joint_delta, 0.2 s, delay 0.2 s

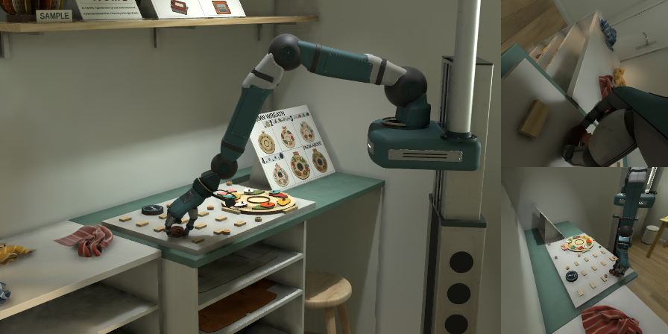R joints -9 68 90 -21 -38, 685 87 35, 26 -34 -91, 79 62 -1, 19, tips 21 23 124, 15 71 125, 6 44 68. Torso joints 767. Base. Camera 252 1897 676, 12 -96 -24, -99 -12 0

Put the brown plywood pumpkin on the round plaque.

R498490514481468485t495505500i501496499m500500500 B500500500
